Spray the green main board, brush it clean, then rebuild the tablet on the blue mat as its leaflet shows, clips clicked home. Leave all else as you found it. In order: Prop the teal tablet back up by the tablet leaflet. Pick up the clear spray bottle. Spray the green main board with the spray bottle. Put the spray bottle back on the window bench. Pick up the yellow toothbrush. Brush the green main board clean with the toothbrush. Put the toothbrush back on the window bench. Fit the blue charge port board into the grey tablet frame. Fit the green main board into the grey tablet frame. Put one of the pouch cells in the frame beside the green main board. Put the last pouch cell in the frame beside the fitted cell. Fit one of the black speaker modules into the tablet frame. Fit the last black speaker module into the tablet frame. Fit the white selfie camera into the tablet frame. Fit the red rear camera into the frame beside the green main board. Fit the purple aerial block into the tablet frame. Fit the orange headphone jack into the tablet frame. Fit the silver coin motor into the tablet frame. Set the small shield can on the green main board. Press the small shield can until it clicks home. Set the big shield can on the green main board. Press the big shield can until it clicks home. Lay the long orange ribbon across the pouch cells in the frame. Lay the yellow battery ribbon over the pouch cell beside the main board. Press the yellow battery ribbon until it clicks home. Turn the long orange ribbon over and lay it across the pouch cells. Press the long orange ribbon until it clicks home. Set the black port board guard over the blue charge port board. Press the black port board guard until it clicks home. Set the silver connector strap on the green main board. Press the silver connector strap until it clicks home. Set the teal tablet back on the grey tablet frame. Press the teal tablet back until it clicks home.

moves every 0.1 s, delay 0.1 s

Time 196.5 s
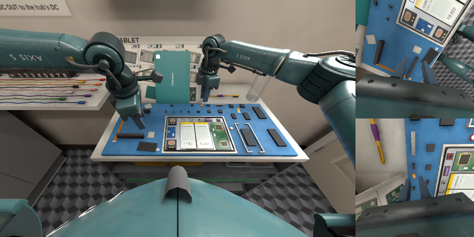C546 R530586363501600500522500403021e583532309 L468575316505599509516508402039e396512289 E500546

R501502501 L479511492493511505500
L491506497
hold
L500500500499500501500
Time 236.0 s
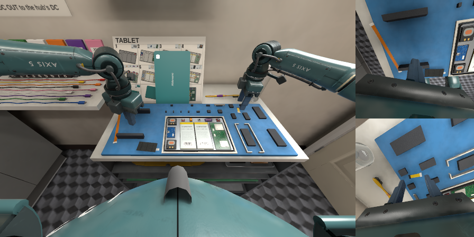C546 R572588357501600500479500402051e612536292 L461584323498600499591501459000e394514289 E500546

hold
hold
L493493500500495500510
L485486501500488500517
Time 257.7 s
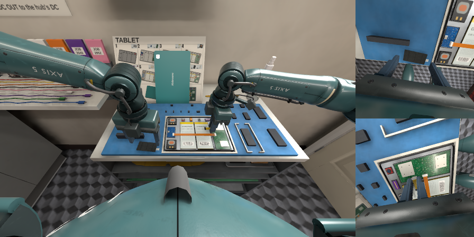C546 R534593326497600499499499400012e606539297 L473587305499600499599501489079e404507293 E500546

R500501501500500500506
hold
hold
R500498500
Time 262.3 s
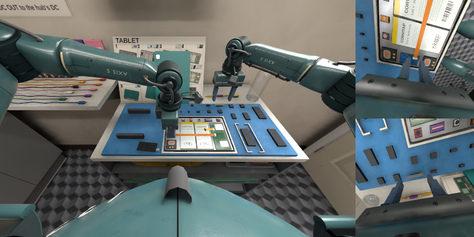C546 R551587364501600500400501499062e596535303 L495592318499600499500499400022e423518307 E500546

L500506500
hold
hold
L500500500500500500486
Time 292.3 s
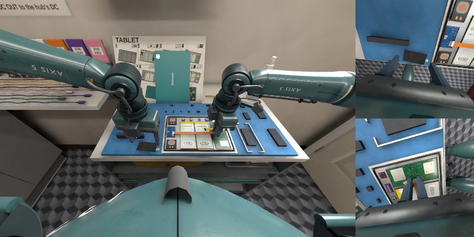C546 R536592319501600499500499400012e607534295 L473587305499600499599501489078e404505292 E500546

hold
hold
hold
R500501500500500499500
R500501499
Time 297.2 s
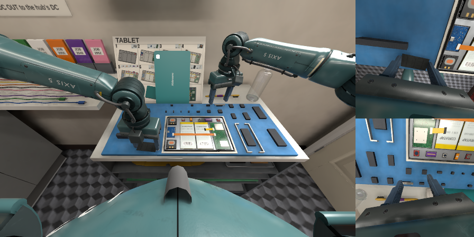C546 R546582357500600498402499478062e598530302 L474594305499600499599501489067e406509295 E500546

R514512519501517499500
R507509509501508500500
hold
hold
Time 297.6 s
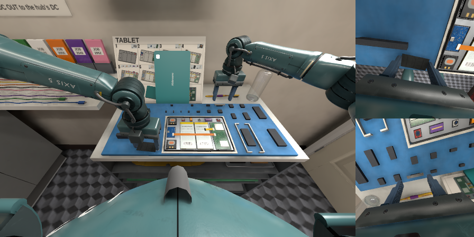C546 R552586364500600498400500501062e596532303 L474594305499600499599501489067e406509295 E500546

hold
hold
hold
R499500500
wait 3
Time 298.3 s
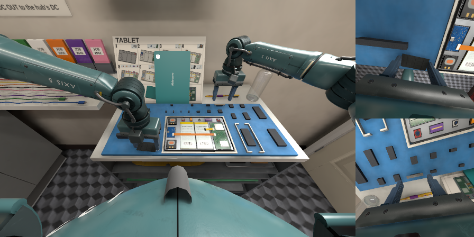C546 R551586364500600499400500500062e596532303 L474594305499600499599501489067e406509295 E500546

R498494496500495500495
R495489490500488500481
R491488480500477500500e508490494
R489491473500468500481e511491492
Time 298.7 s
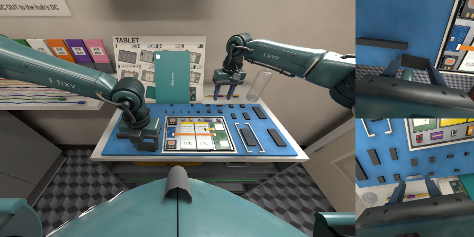C546 R550583361500600499401500488046e597531302 L474594305499600499599501489067e406509295 E500546

R487495469500464500500e512497492
R486498468500462500486
R486501468500462500500
R486502468499462500495
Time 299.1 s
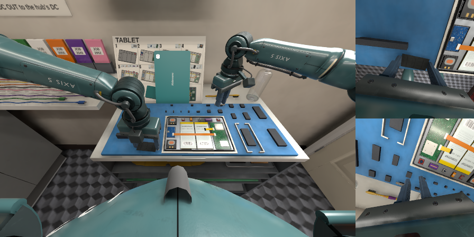C546 R544581346500600500426500433021e603529298 L474594305499600499599501489067e406509295 E500546

R486504468499462500500
R486507469500462500500
R486511469500463500500
R488513471499466500500
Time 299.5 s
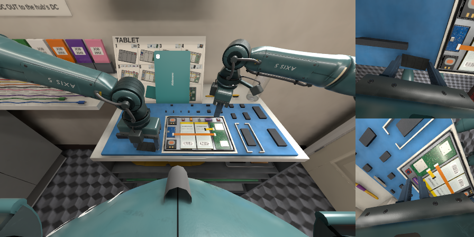C546 R538584333500600500473500404017e605531297 L473594305499600499599501489067e406509295 E500546

R491516478499474500500
R494516486500483500500
R497511494500492500500
hold
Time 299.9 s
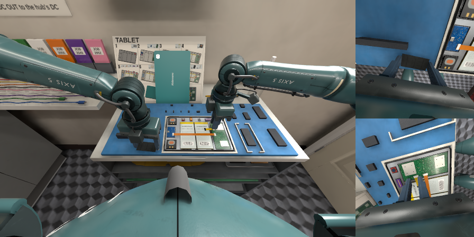C546 R535590326501600500501500400017e605534297 L473594305499600499599501489067e406509295 E500546

hold
hold
R500503500
R500506499
R500508499e500500500
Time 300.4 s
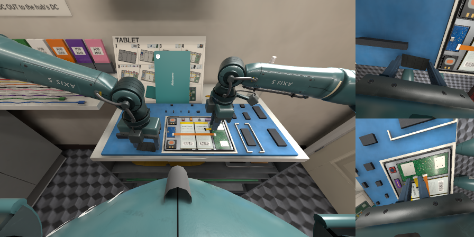C546 R535591326501600500501500400017e605535297 L474594305499600499599501489067e406509295 E500546

R500507500
hold
R500502500499500500500
R500500500499500500497
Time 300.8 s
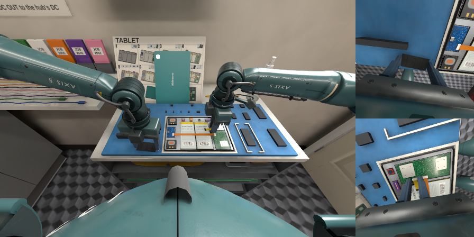C546 R535593326501600500500500400017e605535297 L473595305499600499599501489067e406509295 E500546

hold
R500500500
R500500500500500500497
hold
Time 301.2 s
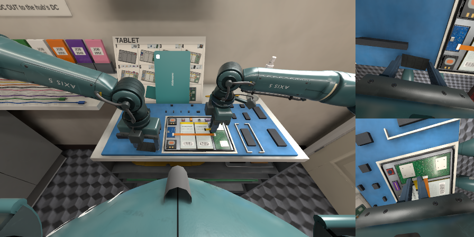C546 R535593326501600499500499400014e605535297 L474595305499600499599501489067e406509295 E500546

hold
hold
hold
R500499500501501500496
R500498500501501500509
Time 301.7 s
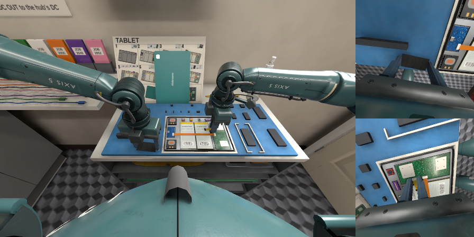C546 R535593326501600499501499400013e605535297 L474595305499600499599501489067e406509295 E500546

R501497501500500500497
R500497501500500500497
R500498500500500500500
hold
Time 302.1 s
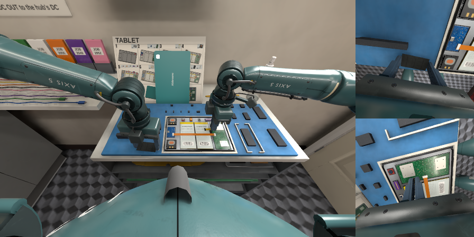C546 R535592326500600499500499400000e605535297 L473595305499600499599501489067e406509295 E500546

R500500500500500500506
R500493500 L500496500
R500484501500500500510 L500490500
R502479506500494500500 L500484500
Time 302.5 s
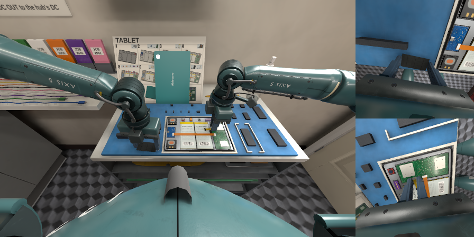C546 R535590326501600499500499400016e605533297 L474593305499600499599501489067e405508294 E500546

R506479512500485500516 L500480500
R509483520500476500500 L504478503500508500500
R512488527500468500517 L510480507500519500500
R513493530500465500500 L515486511500529500500
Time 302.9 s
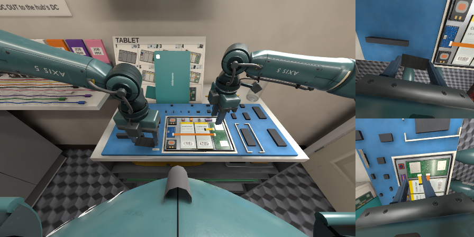C546 R537583331500600500520500402037e605531297 L474586305499600499599500485067e405506293 E500546

R514496531500464500514 L518492514500535500500
R513497531500463500500 L519497515500539500500e518505513
R513499531500463500506 L519500516500540500500
R513501530501463500500 L519502516500539500500
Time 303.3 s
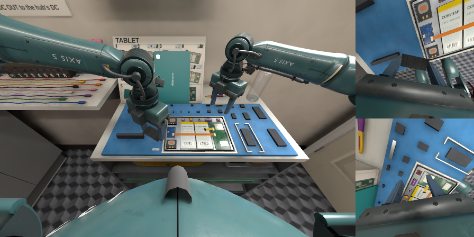C546 R543581344500600499566500425059e603532298 L481582311499600499580500440067e410507297 E500546

R514503530501463500500 L519505515500539500500
R513505530500464500500 L519509515500539500500
R512508529500465500500 L519512516500539500500
R510510523501472500500 L516516513501532500500
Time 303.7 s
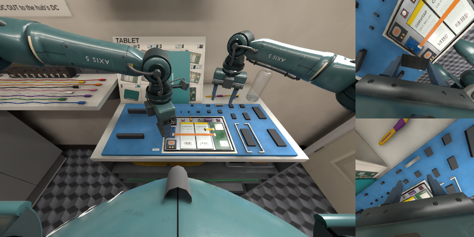C546 R548582357499600499595501470062e599533301 L489584317498600499534499406067e418512303 E500546

R507512515501481500500 L511518508501522499500
R503509508501490499500 L506514504500512499500e505505503
R501504503500496499500 L501506502500504500500e503501501
Le501499500
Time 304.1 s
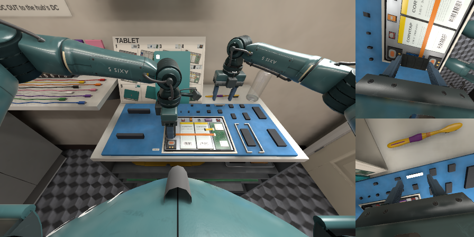C546 R551586364499600499600501500062e596535303 L494591321499600499500499400067e423517306 E500546

hold
L500500500
L500502500
R500500500 L501504499
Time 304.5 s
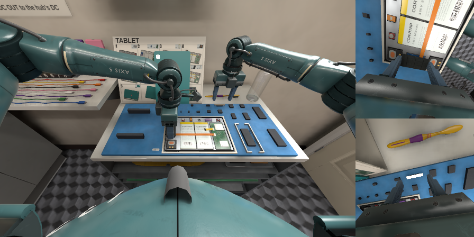C546 R551586364500600499600500500062e596535303 L494591321498600500499500400067e424517306 E500546

L501505499
L500504500
L500504500
L500504500
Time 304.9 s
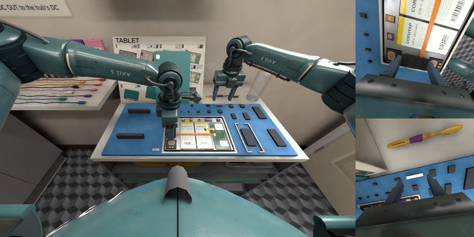C546 R551586364500600499600500500062e596535303 L495592321498600500499500400067e424518307 E500546

L500503500
hold
hold
L500500500500499500510
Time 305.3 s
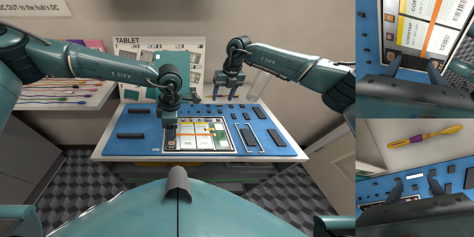C546 R551586364500600499600500500062e596535303 L495594321498600500499500400067e424519307 E500546

L500500500500499500506
hold
L500497500
L500493500
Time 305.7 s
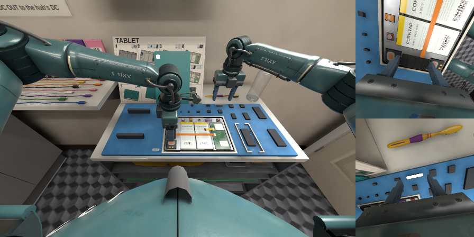C546 R551586364500600499600500500062e596535303 L495594321498600500500500400073e424519307 E500546

L499493500
L499496500500501499500
L499498500
hold
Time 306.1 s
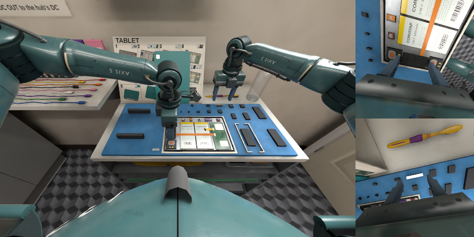C546 R551586364500600499600500500062e596535303 L494591321499600500500500400073e423518306 E500546

hold
L500500500500499500460
L500500500500499500460
L500500500500500500460
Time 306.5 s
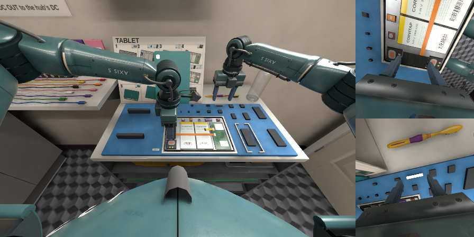C546 R551586364500600499600500500062e596535303 L494591321499600499500499400059e423518306 E500546

L500500501500500500460
L500500501500500500460
L500500500500500500460
hold
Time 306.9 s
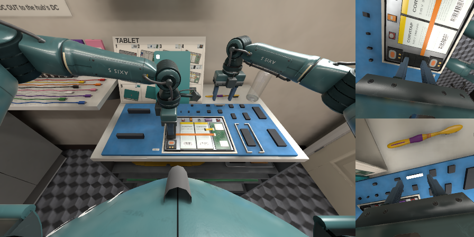C546 R551586364500600499600500500062e596535303 L494591322499600499500499400027e423518306 E500546

hold
hold
hold
hold
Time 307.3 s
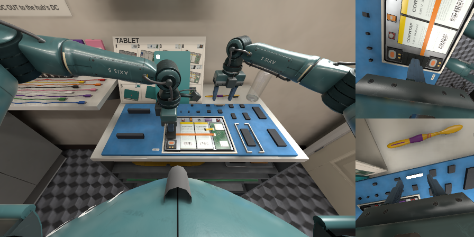C546 R551586364500600499600500500062e596535303 L494591321499600499500499400000e423518306 E500546

hold
L500504500
L500507500
L500508500
L500507500
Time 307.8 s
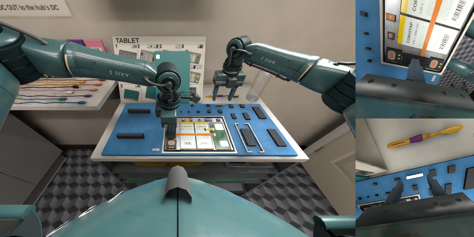C546 R551586364500600499600500500062e596535303 L494593321499600500500500400000e423519307 E500546

L500508500
L500511500
L500512499
hold
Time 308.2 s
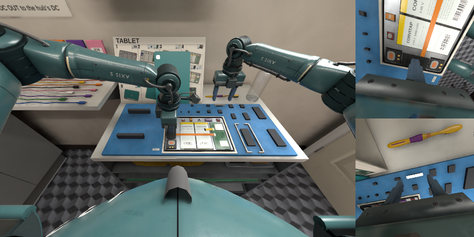C545 R551586364500600500600500500062e596535303 L494594322500600500500500400000e423519307 E500546

hold
R500512501 L500500500
R500522502500500501500 L499489501500500500510
R501521501 L498472506503500500509
R500511500501500500500 L494460513507500500540
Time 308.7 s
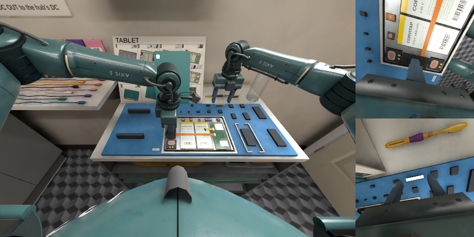C546 R551592364499600499600501500062e597538303 L494590322499600500500500400003e422516305 E500546

R500505500 L488455529514500500539e489473486
R500503500500500500481e500499500 L482455543521500500540
Re501497499 L478458554527500500540
L475463558530500500540
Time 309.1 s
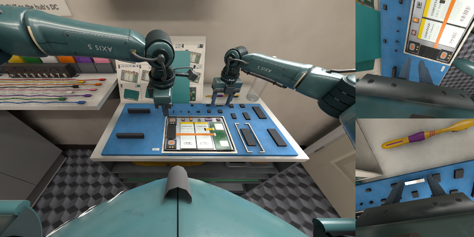C546 R551594364499600500600501500057e597539303 L489574333499598519500519402026e418508301 E500546

L474469562532500500540
L473472564533500500540
R500500500500500500492 L473477564533500500540
L473482561533500500540
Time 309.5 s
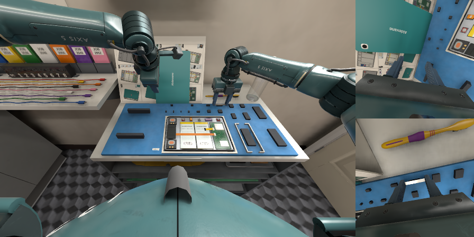C546 R551594364499600500600501500050e597538303 L479560359500580560500560420062e410505296 E500546

L480493546526500500539e491512501
L487502530517500500500
L494504515508500500500
L498503505503500500500
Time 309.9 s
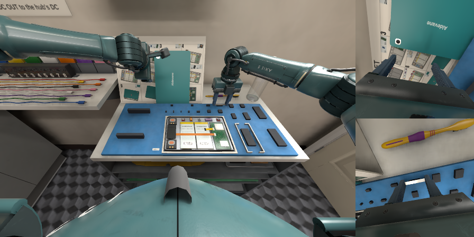C546 R551594364499600500600501500050e597538303 L469556380499551586500586449102e406510296 E500546

hold
hold
hold
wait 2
R500494500
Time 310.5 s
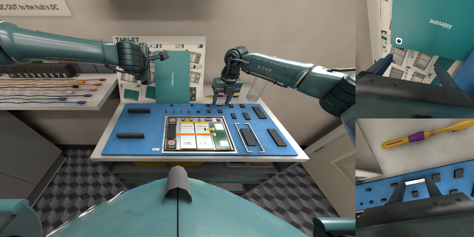C546 R551594364499600500600501500050e597538303 L469556380500550586500586450110e406511296 E500546

R499487499500502500500
R496482490500512500500
R492482478500523500500
R489486469500533500500 L500500500
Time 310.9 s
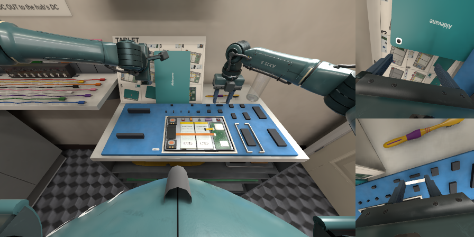C546 R550588361499600500599501488050e598536302 L469556380500550586500586450110e406511296 E500546

R487491464500539500500
R486495461499541500500
R486497460499542501500
R486500461500542501500
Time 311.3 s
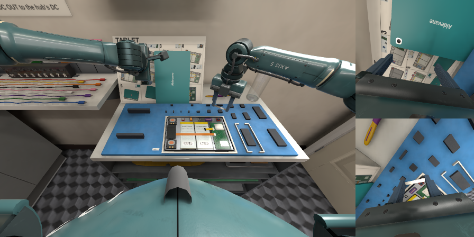C546 R544584344500600501573501431050e605534297 L469556380500550586500586450110e406511296 E500546

R485503461500542501500e507496494
R485506461499542501500
R486509463499541501500
R490513471499532500500
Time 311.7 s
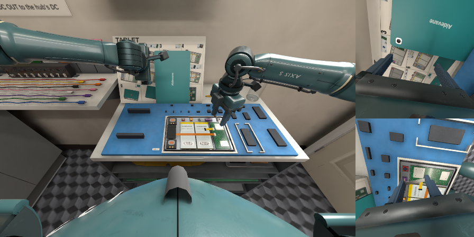C546 R539586329500600501528501404050e607533296 L469556380500550586500586450110e406511296 E500546

R493514480499522500500
R496509490499511500500
hold
R500501500
